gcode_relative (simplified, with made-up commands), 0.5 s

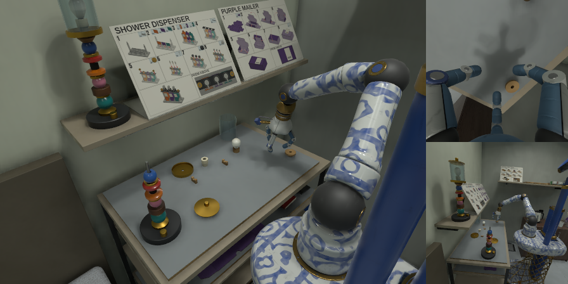R 456 -303 107, 19 -4 -98, 21 -97 8, 61, tips 0 -39 140, 34 19 140, -33 19 140. Base. Camera -98 485 734, 65 -54 -54, -66 -75 -5

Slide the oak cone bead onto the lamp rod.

G91 G1 X-7.6 Y-94.0 Z-45.3 A-0.1 B1.6 C0.2 S61.1
